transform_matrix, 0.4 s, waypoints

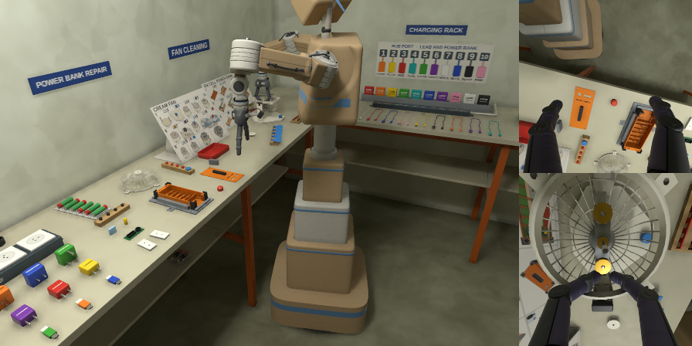R 392 -572 970, 0 0 -100, -97 24 0, 12, tips 0 -15 146, 0 14 147. L 315 276 1049, 1 0 -100, 0 100 0, 126, tips 0 75 146, 0 -74 147. Base. Camera -13 1544 1587, 18 -87 -46, -98 -19 -4
right matrix: -0.244 -0.970 0.002 0.392 -0.970 0.244 0.004 -0.572 -0.004 -0.001 -1.000 0.970; gripper: 0.012; thumb: 0.000 -0.015 0.146; index: 0.000 0.014 0.147
left matrix: -1.000 0.001 0.005 0.315 0.001 1.000 -0.002 0.276 -0.005 -0.002 -1.000 1.049; gripper: 0.126; thumb: 0.000 0.075 0.146; index: 0.000 -0.074 0.147
base: 0.000 0.000 0.000

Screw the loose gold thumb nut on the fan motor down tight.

right matrix: -0.186 -0.982 -0.002 0.392 -0.982 0.186 0.006 -0.573 -0.006 0.003 -1.000 0.983; gripper: 0.013; thumb: 0.000 -0.017 0.146; index: 0.000 0.020 0.147
left matrix: -1.000 0.001 0.006 0.315 0.001 1.000 -0.003 0.277 -0.006 -0.003 -1.000 1.049
